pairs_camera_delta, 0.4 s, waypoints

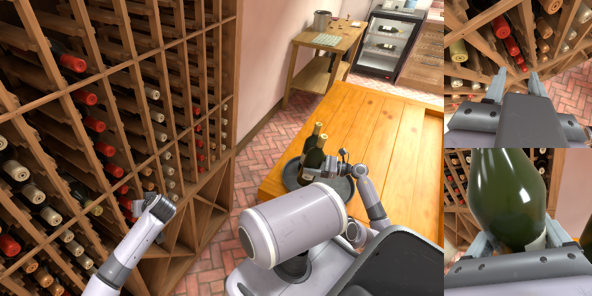R 380 69 1152, -93 -14 35, 35 -68 65, 79. L -263 193 850, -51 16 85, 86 2 51, 42. Camera 1781, 0 -75 -66

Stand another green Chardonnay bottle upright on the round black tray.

R: position x=+132 y=-32 z=+60 rotation rx=-4.7 ry=+8.3 rz=+7.5 grip=-18 | L: position x=-56 y=+22 z=-33 rotation rx=+12.2 ry=-10.8 rz=-19.4
